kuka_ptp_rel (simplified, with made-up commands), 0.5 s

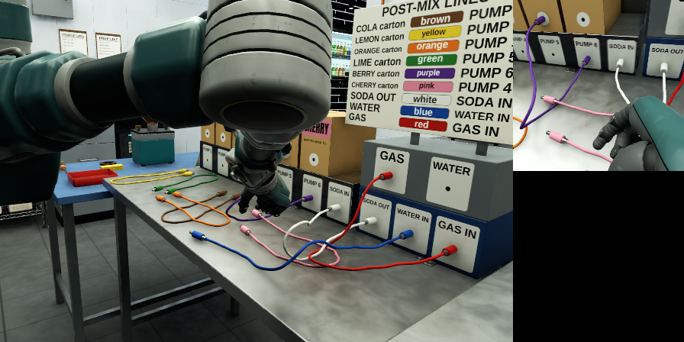R joints 113 59 -132 128 -137 20 -73, 465 -48 940, -9 64 -77, 99 13 -1, 14, tips 15 26 124, 15 68 125, 6 43 74, -10 40 66, -21 39 59. Torso joints 654. Base. Camera 88 -700 1195, 50 84 -23, 86 -50 3

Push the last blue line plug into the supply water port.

PTP_REL {A1 0.06, A2 0.02, A3 0.13, A4 0.23, A5 -0.07, A6 0.25, A7 0.16}
GRIP(13.9)
SET_base({forward -11.5, left 0.7, turn_left 3.93})
